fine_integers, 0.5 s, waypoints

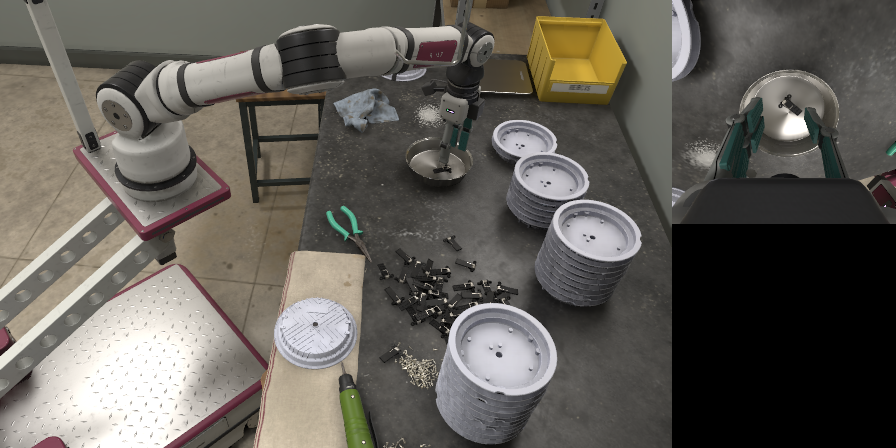R 852 -364 74, 0 -1 -100, -97 -25 1, 53. Camera 27 -955 855, 45 53 -72, 77 -64 0
85191,-36390,7351,24770,-19192,20,5315

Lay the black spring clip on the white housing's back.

84182,-36207,6970,18046,-25578,122,5315
